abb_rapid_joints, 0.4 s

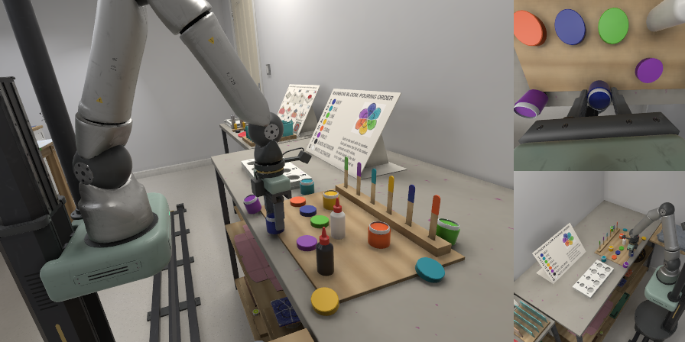R joints 35 22 22 132 -18 28 -2, 394 -97 36, 0 0 -100, 6 -100 0, 43. Torso joints 493. Base. Camera 208 -686 383, 24 91 -33, 95 -29 -11
MoveAbsJ [35.3,22.5,22.4,132.4,-18.4,27.9,-1.7], vmax, fine, tool0;
g_MoveTo 42.8;
Set_torso [492.9];
Set_base [0.0,0.0,0.0];

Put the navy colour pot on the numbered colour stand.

MoveAbsJ [34.4,19.9,24.3,131.8,-16.1,30.9,-1.2], vmax, fine, tool0;
g_MoveTo 29.8;
Set_base [0.0,0.1,0.0];
